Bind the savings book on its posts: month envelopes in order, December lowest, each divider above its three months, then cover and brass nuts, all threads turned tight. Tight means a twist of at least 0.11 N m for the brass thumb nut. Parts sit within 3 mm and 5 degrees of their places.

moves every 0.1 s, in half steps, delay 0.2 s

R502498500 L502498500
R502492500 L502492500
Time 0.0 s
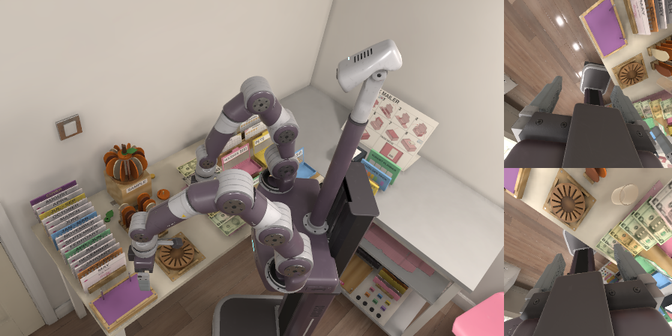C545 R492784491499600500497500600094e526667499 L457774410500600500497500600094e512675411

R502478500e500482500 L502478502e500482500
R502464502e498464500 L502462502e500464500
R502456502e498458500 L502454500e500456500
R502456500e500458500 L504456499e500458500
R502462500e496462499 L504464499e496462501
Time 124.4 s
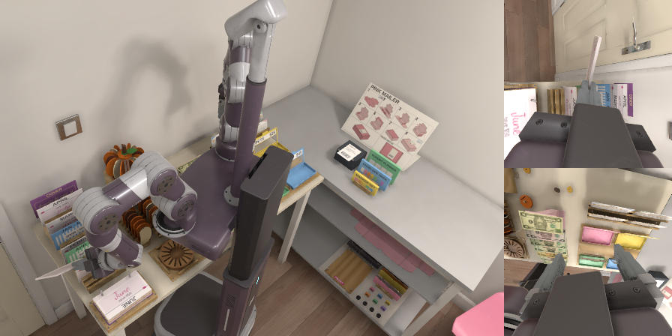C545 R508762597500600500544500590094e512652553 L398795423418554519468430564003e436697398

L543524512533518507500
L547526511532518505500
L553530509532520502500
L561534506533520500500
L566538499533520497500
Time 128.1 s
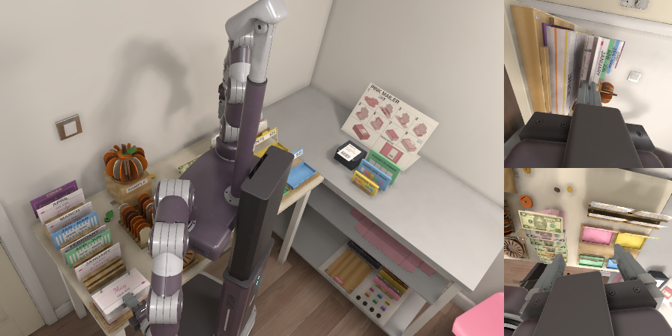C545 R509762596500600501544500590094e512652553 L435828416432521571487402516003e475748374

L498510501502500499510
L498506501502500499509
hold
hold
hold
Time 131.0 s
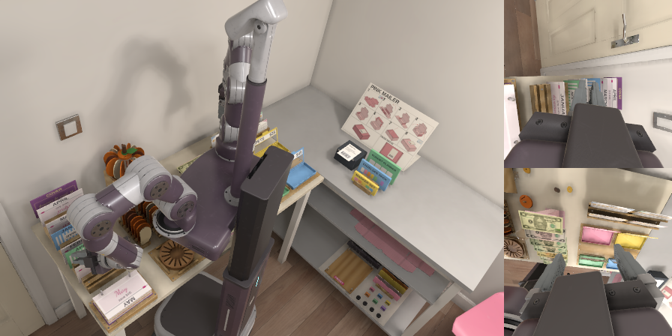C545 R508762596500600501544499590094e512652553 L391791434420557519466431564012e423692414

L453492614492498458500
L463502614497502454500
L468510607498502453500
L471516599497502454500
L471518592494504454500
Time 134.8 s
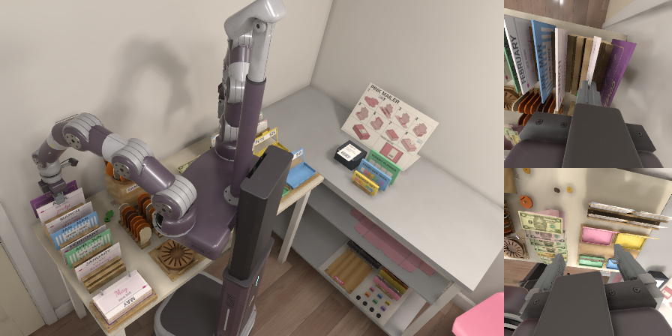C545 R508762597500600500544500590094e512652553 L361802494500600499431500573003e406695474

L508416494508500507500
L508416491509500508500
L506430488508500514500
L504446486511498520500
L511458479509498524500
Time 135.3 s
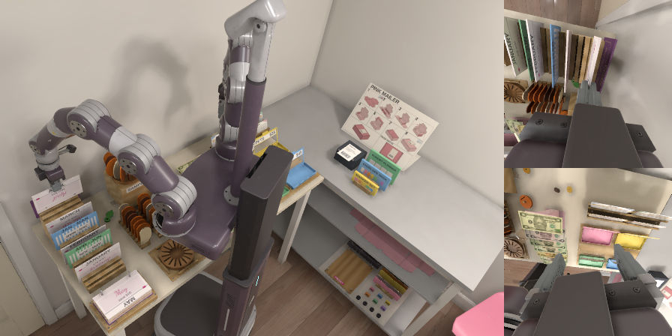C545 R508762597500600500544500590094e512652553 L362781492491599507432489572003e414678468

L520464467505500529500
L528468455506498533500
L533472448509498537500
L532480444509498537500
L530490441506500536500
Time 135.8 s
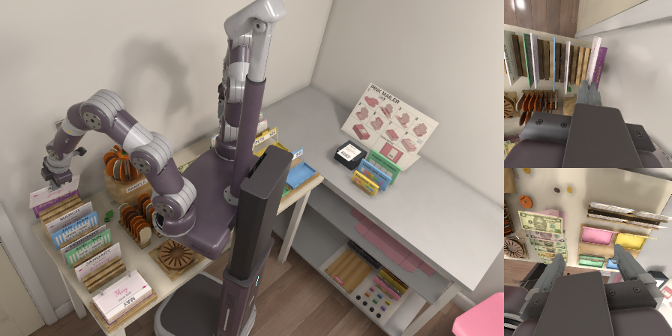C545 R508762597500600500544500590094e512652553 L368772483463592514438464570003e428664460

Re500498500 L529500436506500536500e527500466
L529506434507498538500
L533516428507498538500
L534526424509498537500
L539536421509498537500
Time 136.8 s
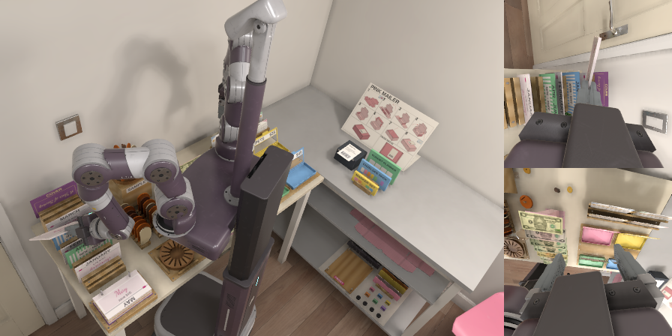C545 R508762597500600500544500590094e512652553 L389785445417548528475423558003e424691422

L573554463530516509500
L576552470531520501500
L579552474532522495500
L580556472531522494500
L581558464527520492500
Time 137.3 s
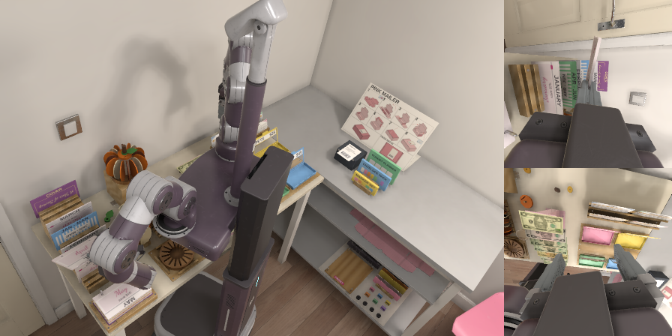C545 R508762596500600500544500590094e512652553 L409800435419530551488407535003e449718386

L582558455523520490500
L575558446518518491500
L567556439514514492500
L552546446508508494500
L532532460
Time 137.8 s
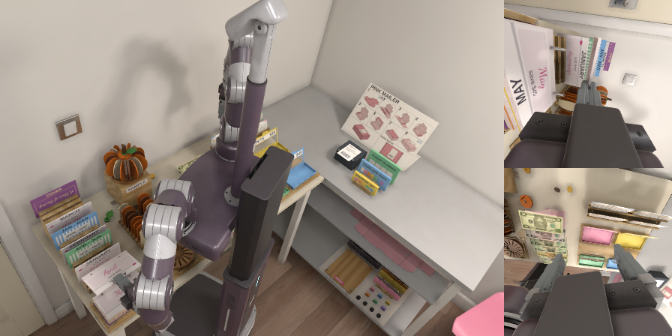C545 R509762596500600500544500590094e512652553 L430816422430521569487402516003e471736375

L514516476500502497500
hold
hold
L497500500
hold
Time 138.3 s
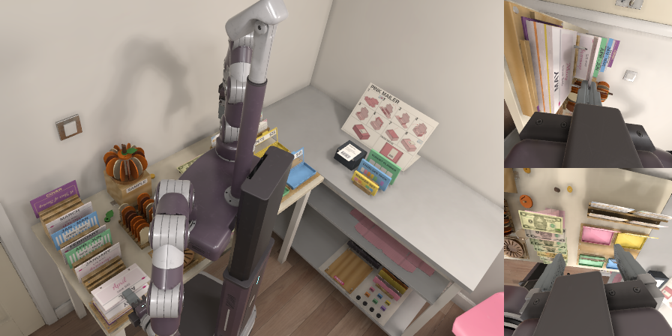C545 R509762596500600500544500590094e512652553 L435820416432520570486402515003e475740374

hold
hold
L496498501
hold
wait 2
L501502502
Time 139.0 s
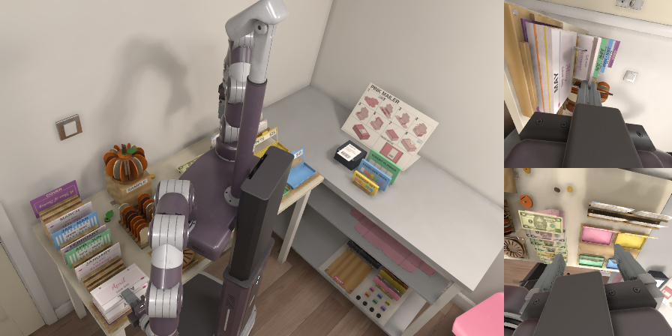C545 R509762596500600501544500590094e512652553 L434820416432521570486402515003e475740374

L501506502
L501510502
L498510501
L498510501
L498510501
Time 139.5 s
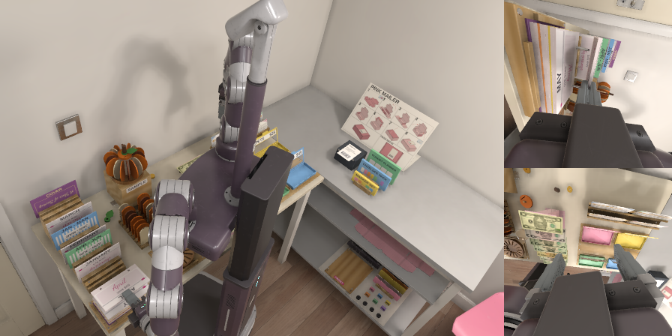C545 R509762596500600500544500590094e512652553 L435822416432521570486402515003e475742374

L498510501
L500510500
L501510502
L500510503
L498510501
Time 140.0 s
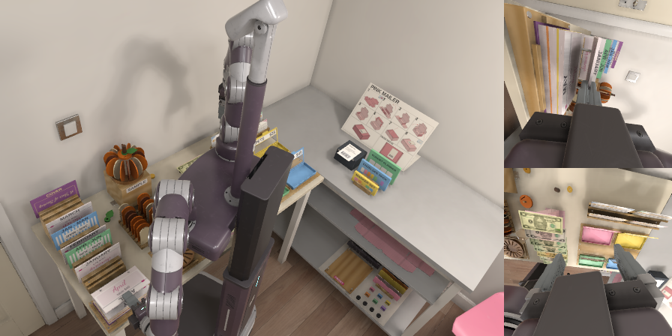C545 R509762596500600500544500590094e512652553 L435825416432521570486402515003e475745375

L498510501
L498510501
L498510501
L500510500
L501508502500500500510
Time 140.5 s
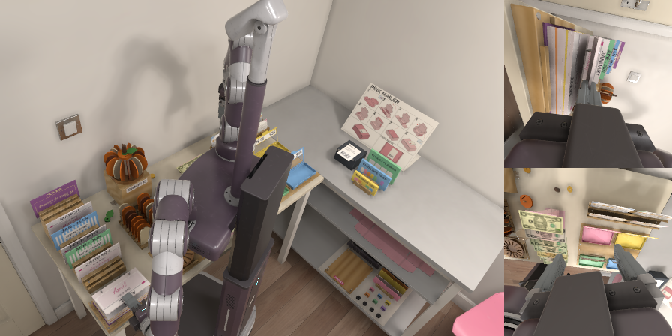C545 R509762596500600500544500590094e512652553 L435828416432521570486402515003e475748376

L500504503500500500509
hold
hold
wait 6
L508496494
L516494485
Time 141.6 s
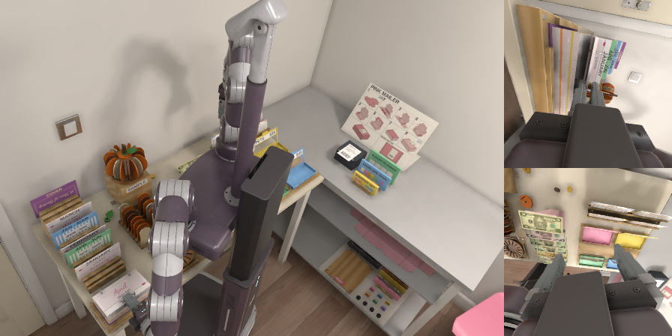C545 R509762596500600501544500590094e512652553 L435829416432521570486402515012e475749376

L522492480
L519490482
L499474506497500500500
L476454531494498499500
Re500500500 L451430554489494499500e465418507
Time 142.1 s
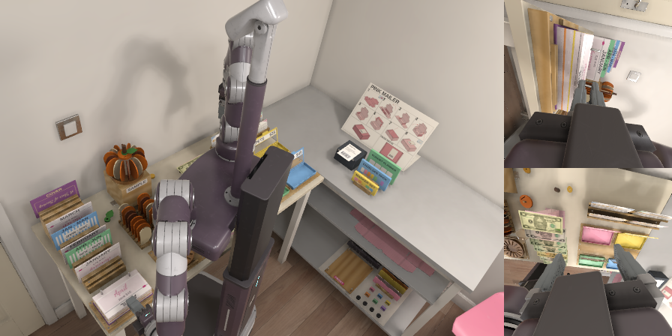C545 R509762596500600501544500590094e512652553 L439827413432521570486402515012e478745375

L431412565483490501500
L417408563474484503500
L409412552467478506500
L410426538462476504500
L417440527459476499500
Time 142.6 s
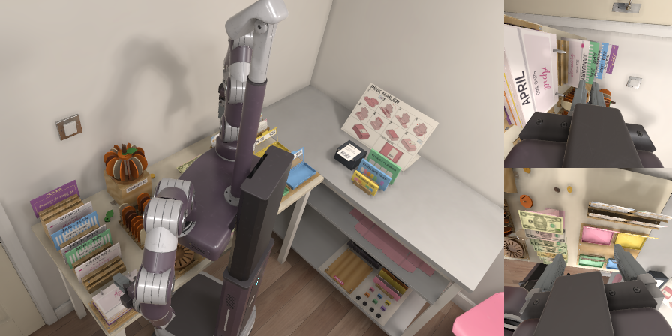C545 R509762596500600501544499590094e512652553 L422806427425532558484406531012e462718381

L428454521457476494500
L438468521456480486500
L449482533461484477500
L460492547467488468500
L475506555475494459500
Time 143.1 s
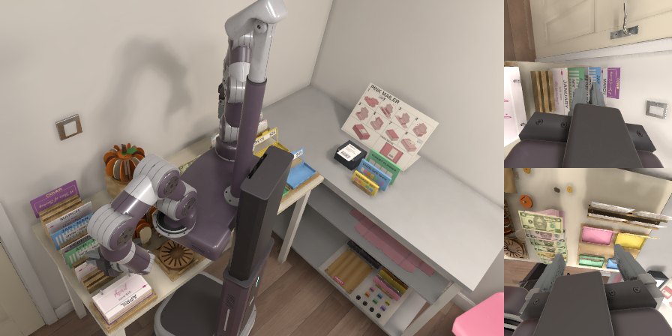C545 R508762596500600501544499590094e512652553 L401794434420555526469426560012e433694411

L486520560482496455500
L495532558487498454500
L501538553490500452500
L503542546492500451500
L504544540493500449500
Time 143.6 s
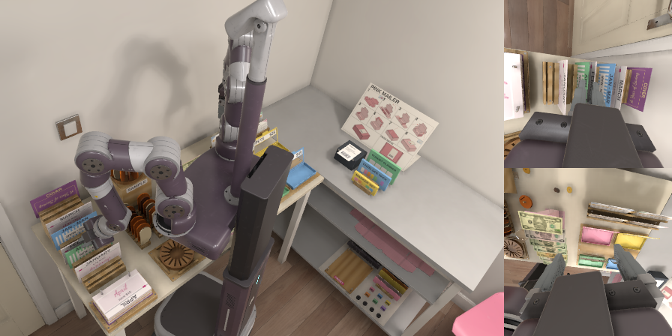C545 R508762597500600500544500590094e512652553 L396799450448585509443458570012e423681446

L496544537493500449500
L488542530493500452500
L483530521493502462500
L482518512495502474500
L489508506497500487500
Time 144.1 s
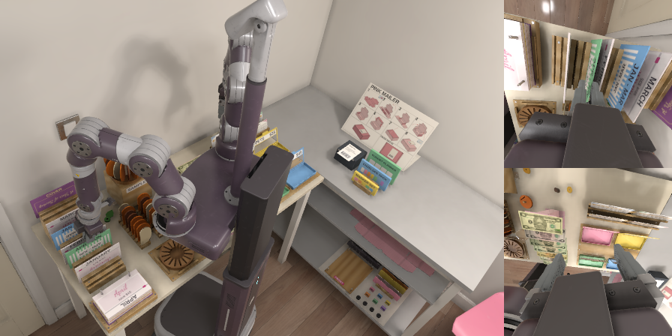C545 R508762597500600500544500590094e512652553 L394811460491600502431492572012e413686456

hold
hold
hold
hold
hold
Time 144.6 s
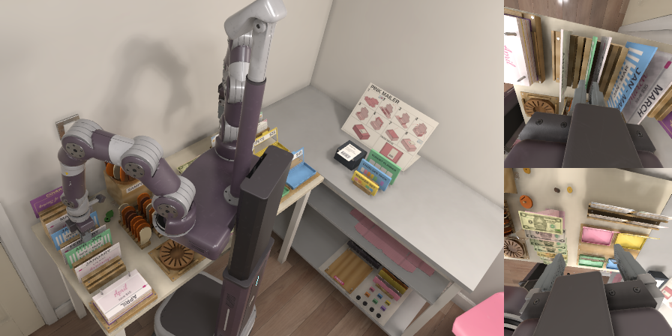C545 R508762597500600500544500590094e512652553 L392812462500600500431500572012e411688457

hold
L502498496
hold
hold
hold
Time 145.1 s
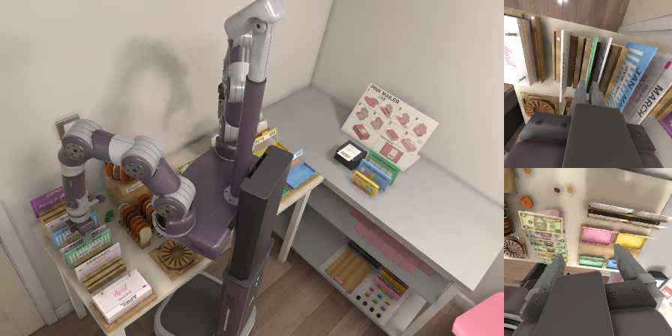C545 R508762597500600500544500590094e512652553 L392812461499600500431500572012e411688457

L503516500
L504534502
L503536500
L502528499
L502518499
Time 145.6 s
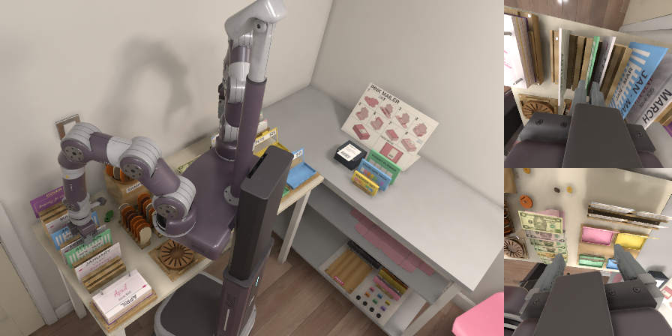C545 R508762597500600500544500590094e512652553 L392818462500600500431500572012e409693458

L502510499500500500488
L503506498
hold
L502502499
hold
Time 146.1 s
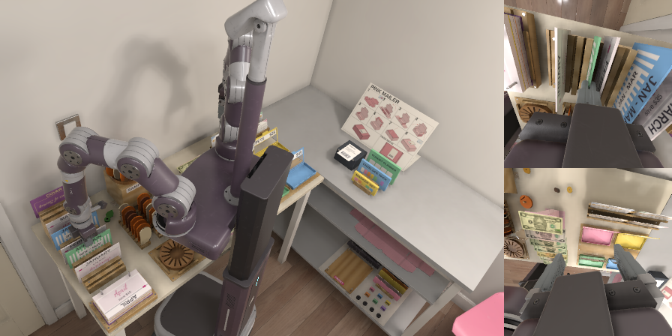C545 R508762597500600500544500590094e512652553 L392821462500600500431500572002e408696458

hold
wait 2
L503484498
L503464498
L502442499
L502426499
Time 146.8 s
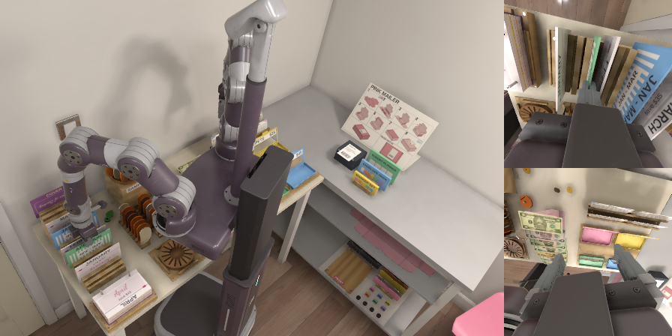C545 R508762597500600500544500590094e512652553 L393819462500600500431500572002e409693458

L502416499
L502414499500500500500
L497424500502500506500
L492436499504500515500
L490446497506500523500
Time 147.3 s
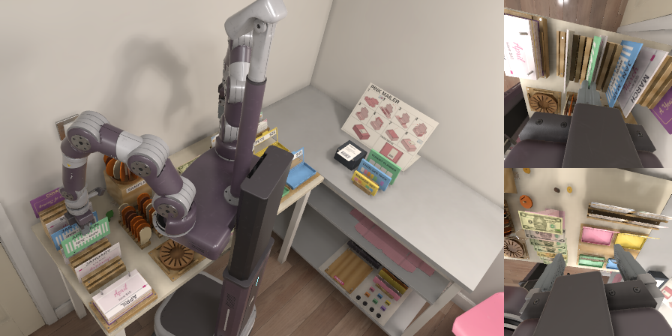C545 R508762597500600500544500590094e512652553 L392798462498600500431499572002e420675455

L491450495506500531500
L491458489506500536500e543466486
Re500498503 L489464483507500538500e524472486
L489474476504500538500e518484484
L488482472504500538500e514500482
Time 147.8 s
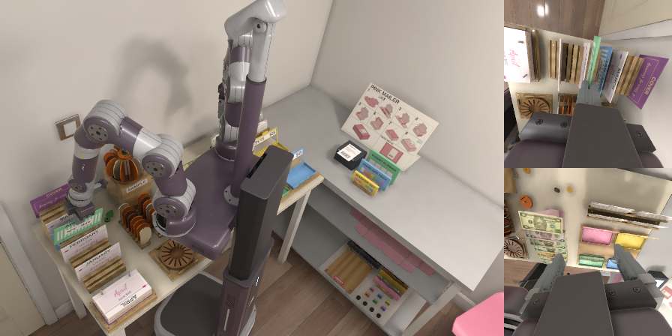C545 R508762597500600500544500590094e512651554 L390785460471596506435476572002e431664451

L490490465504498538500e501512476
L495496461504498538500
L500504454505500539500
L504510451507500538500
L513518449509502537500
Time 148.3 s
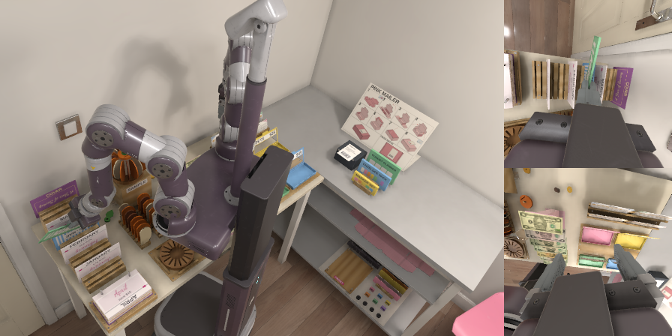C545 R508762597500600500544500590094e512652553 L387782451439579510447451570002e430669444

L520526448513502536500
L529534449519504534500
L538538455524508530500
L548538467529510523500
L554538478532514515500
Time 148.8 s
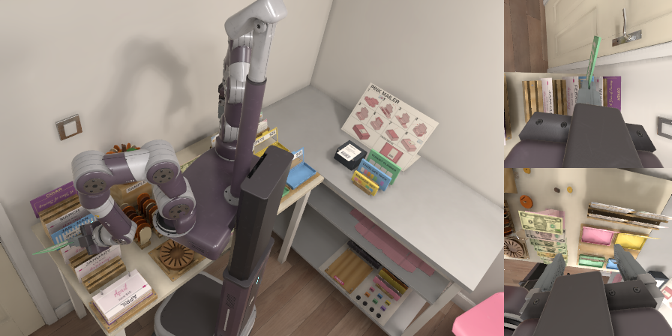C545 R508762597500600500544500590094e512652553 L392789438418554521469428563002e428695413

L559538484532518508500
L563540489532520502500
L565542489532520498500
L570544485532520495500
L575548476529522492500
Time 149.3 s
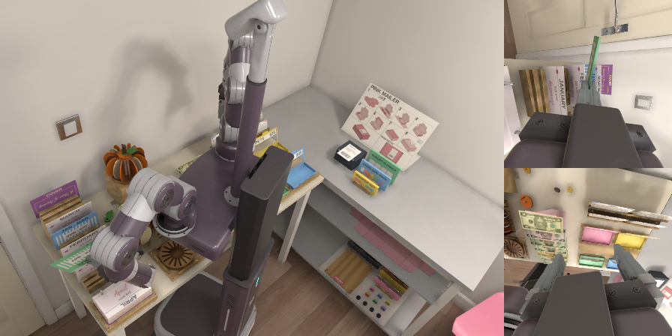C545 R508762596500600500544500590094e512652553 L408800433418534546486410540002e451717385

L580554465527522492500
L577558452522518493500
L569556445518514494500
L551546449509510495500
L532534460503506498500
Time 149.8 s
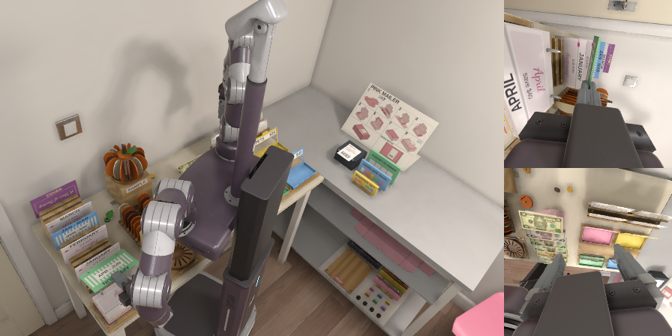C545 R509762596500600500544500590094e512652553 L429814423429522567487402518002e472735375

L514518479500502497500
hold
L498500497
hold
hold
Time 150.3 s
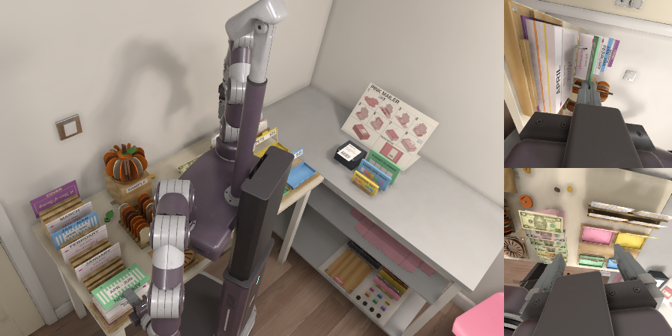C545 R509762596500600500544500590094e512652553 L435820417432520570486402515002e476740374

hold
L498498501
L496498501
hold
L498500501
hold
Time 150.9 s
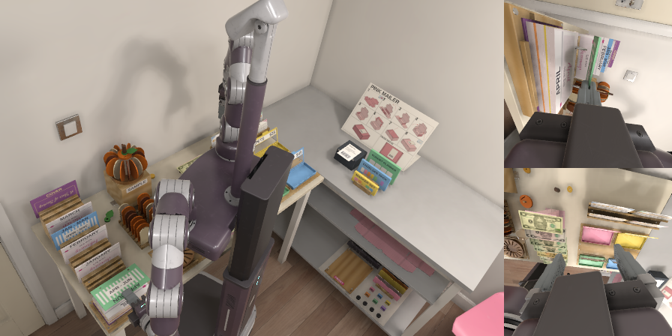C545 R509762596500600501544500590094e512652553 L435820416432521570486402515002e475739374

hold
L498502501
L498506501
L498508501
L500510500
L500510500
L500510503
